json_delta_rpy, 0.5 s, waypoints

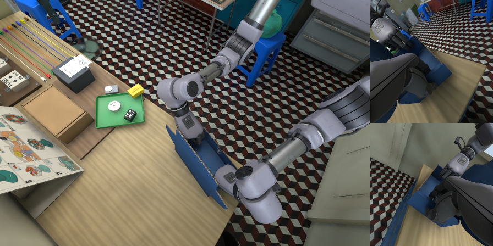R 518 -164 852, 0 6 -100, 16 99 6, 17, tips 15 34 123, 22 67 125, 5 66 125, -11 41 61, -27 39 56. L 568 41 835, 6 11 -99, 36 92 12, 3, tips 16 -40 123, 21 -59 124, 5 -57 123, -12 -43 55, -28 -40 50. Base. Camera 767 -37 1506, -37 -26 -89, -66 75 6

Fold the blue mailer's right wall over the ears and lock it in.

{"right": {"position": {"x": -1.8, "y": 0.0, "z": -1.3}, "rotation": {"roll": -4.1, "pitch": 0.8, "yaw": -0.1}, "grip": 0.23, "thumb": {"thumb_x": 0.0, "thumb_y": -2.7, "thumb_z": 0.4}, "index": {"index_x": -0.1, "index_y": 2.4, "index_z": 0.5}, "middle": {"middle_x": 0.0, "middle_y": 2.5, "middle_z": 0.5}, "ring": {"ring_x": 0.0, "ring_y": 0.0, "ring_z": -0.1}, "little": {"little_x": 0.0, "little_y": 0.0, "little_z": 0.5}}, "left": {"position": {"x": -5.4, "y": 3.8, "z": -9.8}, "rotation": {"roll": 0.6, "pitch": 0.3, "yaw": 0.1}, "grip": 0.00, "thumb": {"thumb_x": 4.8, "thumb_y": -37.3, "thumb_z": -22.9}, "index": {"index_x": -2.0, "index_y": 19.6, "index_z": -9.1}, "middle": {"middle_x": 0.0, "middle_y": 17.0, "middle_z": -8.9}, "ring": {"ring_x": 0.0, "ring_y": 0.1, "ring_z": 0.2}, "little": {"little_x": 0.0, "little_y": 0.0, "little_z": -0.1}}, "base": {"forward": 0.0, "left": -0.1, "turn_left": 0.0}}
